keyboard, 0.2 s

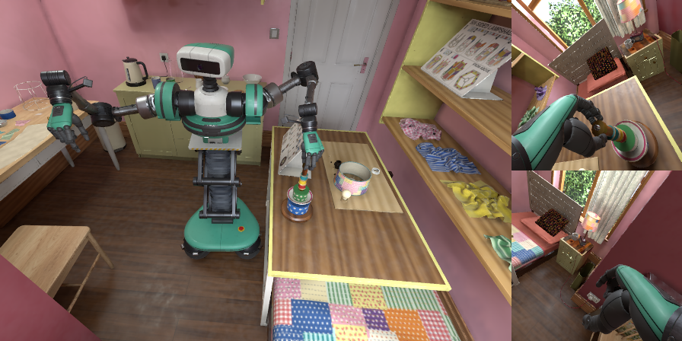R -598 496 719, 17 99 1, 12 -1 -99, 39, tips 15 10 125, 15 83 126, 6 44 74, -10 40 66, -21 39 59. L 232 628 798, 1 100 2, -20 -1 98, 24, tips 16 -28 124, 24 -66 125, 5 -68 125, -9 -40 60, -21 -39 54. Base. Camera 1705, 2 64 77, 100 -3 0

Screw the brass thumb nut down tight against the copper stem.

L> d2 e19 x15 ring -1 -1 -1 little 0 -1 -1
